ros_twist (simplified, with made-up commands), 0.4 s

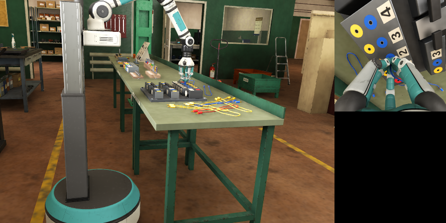R 623 91 963, 0 0 -100, -17 99 0, 3, tips 0 -9 148, 10 -3 148, 6 8 148, -5 7 147, -8 -3 147. Base. Camera -3 -1737 1259, 26 93 -26, 97 -26 4

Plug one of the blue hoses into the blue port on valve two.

twist: {linear: {x: -0.002, y: 0.000, z: 0.001}, angular: {x: 0.00, y: 0.00, z: 0.00}}
gripper: {position: 0.017}
thumb: {thumb_x: 0.000, thumb_y: -0.045, thumb_z: 0.012}
index: {index_x: 0.028, index_y: -0.009, index_z: 0.010}
middle: {middle_x: 0.021, middle_y: 0.031, middle_z: 0.016}
ring: {ring_x: -0.026, ring_y: 0.032, ring_z: 0.016}
little: {little_x: -0.030, little_y: -0.010, little_z: 0.011}
cmd_vel: {linear: {x: 0.000, y: 0.000}, angular: {z: 0.000}}
